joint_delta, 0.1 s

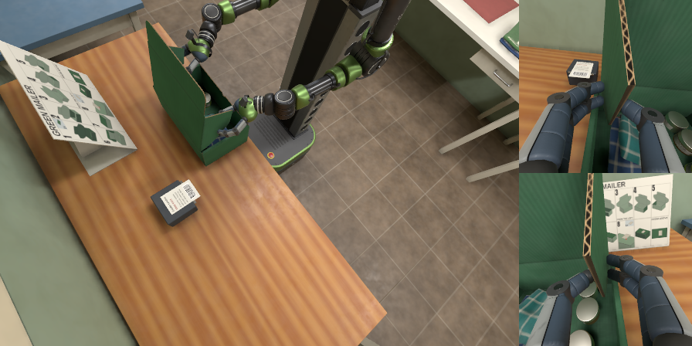R joints 5 -24 108 77 -46 17, 515 -173 183, 95 -1 -30, -1 -100 0, 0, tips 0 -9 143, 12 9 145, -12 9 145. L joints -6 -23 108 74 -36 21, 517 126 183, 95 0 -30, 0 -100 0, 0, tips 0 9 143, 12 -9 145, -12 -8 145. Torso joints 715. Base. Camera 728 479 934, -28 -19 -94, -79 60 12

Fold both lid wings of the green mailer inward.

R500509468533507450499t500502499i500497499m500498499 L502508466552507433499t500498499i500502500m500501499 B500500500
